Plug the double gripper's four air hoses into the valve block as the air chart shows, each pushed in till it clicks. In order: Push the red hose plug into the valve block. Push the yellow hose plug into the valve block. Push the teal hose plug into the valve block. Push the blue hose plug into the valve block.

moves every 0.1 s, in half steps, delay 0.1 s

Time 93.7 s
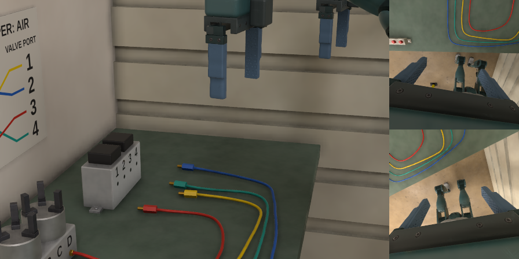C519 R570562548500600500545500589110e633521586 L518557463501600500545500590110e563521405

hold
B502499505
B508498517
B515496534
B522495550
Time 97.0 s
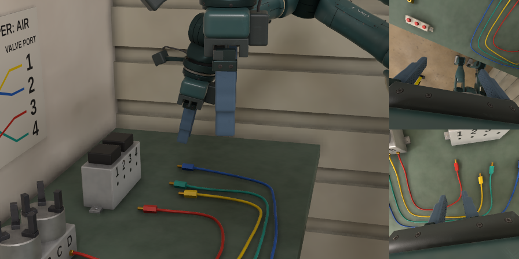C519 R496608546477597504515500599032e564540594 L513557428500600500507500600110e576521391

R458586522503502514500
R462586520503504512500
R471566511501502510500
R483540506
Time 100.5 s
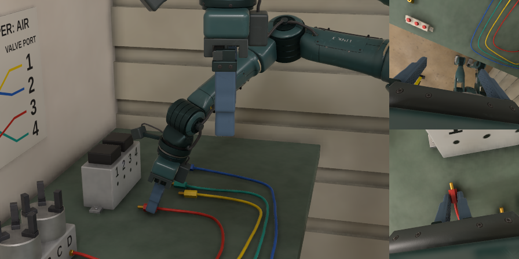C519 R480646553467594506518500598015e553563590 L513557428501600500507500600110e576521391

R506460555500506500500
R505468569500506500500
R500478574500506500500
R492488576500506500500
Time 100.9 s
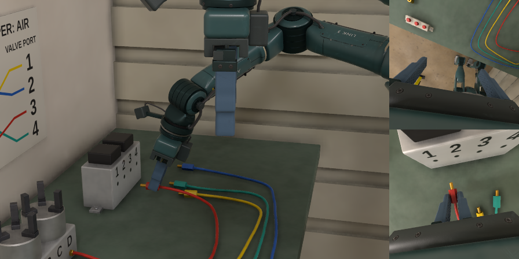C519 R481639565467594507521500598015e558560597 L513557428501600500507500600110e576521391

R485492571500506500500
R481496550
R479498528
R487500509
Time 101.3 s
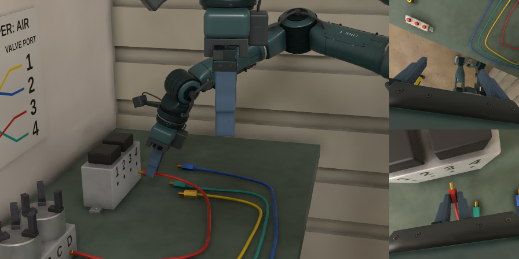C519 R478637578467594508525500597015e562561602 L513557428501600500507500600110e576521391

hold
hold
R495500506
R489500511
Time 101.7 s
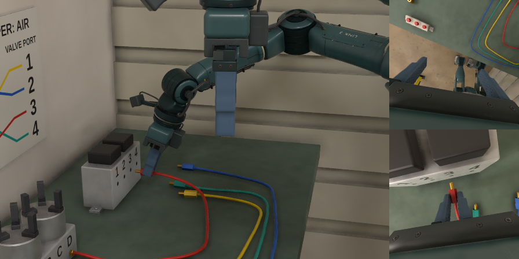C519 R477637578467594508525500597015e561562601 L513557428501600500507500600110e576521391

R485502510
R483500506
R481500504
R479500504
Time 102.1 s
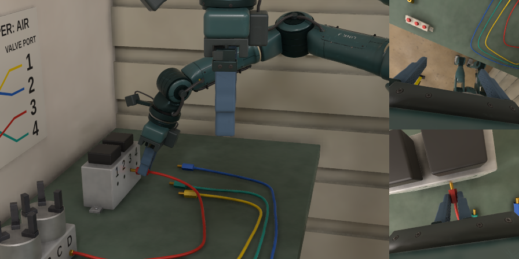C519 R474638580467594508525500597015e560563600 L513557428501600500507500600110e576521391

R477500506
R473502507
R475502507
R471502507
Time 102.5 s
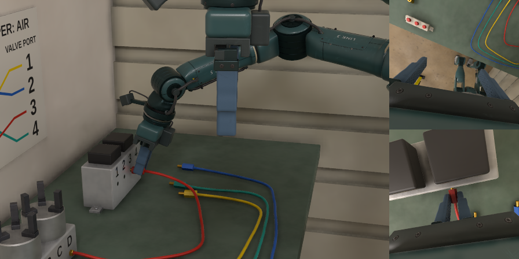C519 R472637581469595508525500597015e558564597 L514557428500600500507500600110e576521391

R475502507
hold
hold
R488502503
R494502501
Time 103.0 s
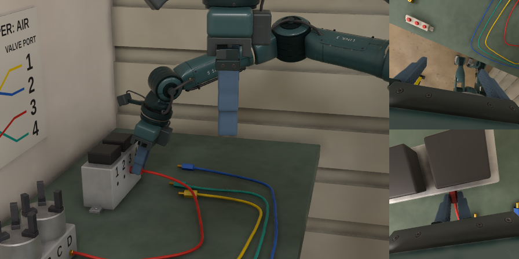C519 R471637581470595508525500597015e557565596 L514557428500600500507500600110e576521391

R500500500
R504500498500500504500
R504500498
hold
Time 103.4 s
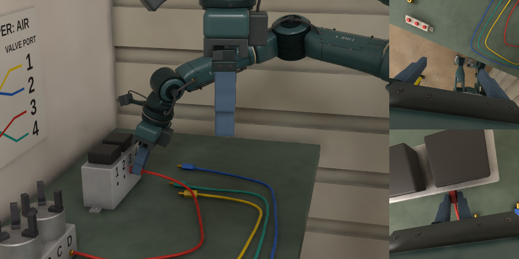C519 R471638581467594508525500597015e558564598 L513557428501600500507500600110e576521391

hold
R500498500500500500500
hold
hold
hold
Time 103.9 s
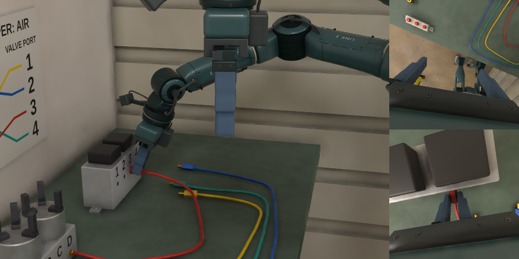C519 R471638581467594508525500597015e558564598 L513557428501600500507500600110e576521391

R502500500500500500513
hold
hold
hold
hold
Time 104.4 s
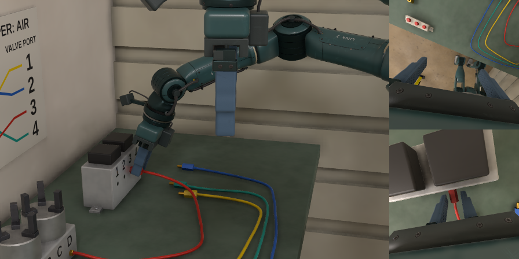C519 R471638581467594508525500597028e558564598 L513557428500600500507500600110e576521391

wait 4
R498500498
hold
hold
hold
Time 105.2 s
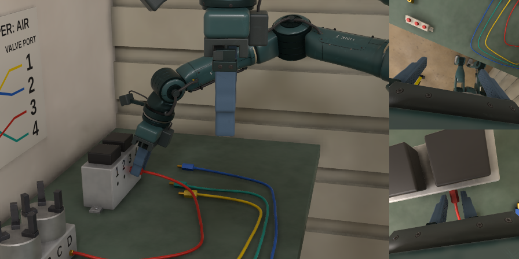C519 R471638581467594508525500597028e558564598 L513557428501600500507500600110e576521391

R514484499
R532468497500500500504
R561464496500496500500
R583474497500494500500
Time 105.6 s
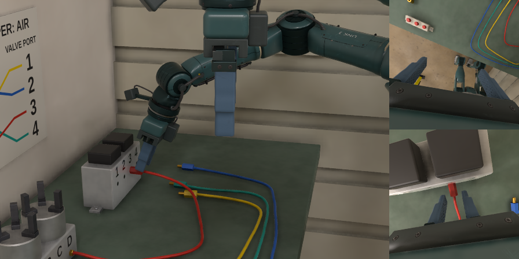C519 R475633580466594508525500597032e560562600 L513557428501600500507500600110e576521391

R597488498500492500500
R601496498500492500500
R601506498502492498500
R597512498500492498500e562500541
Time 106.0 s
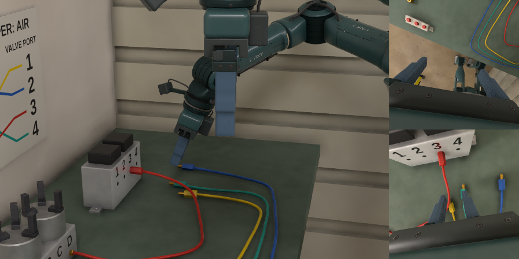C519 R495631579465594506519500598032e574558612 L513557428501600500507500600110e576521391

R573516498500494498500e549504531
R544514499500496498500e528514519
R518510500500498498500
R506506501
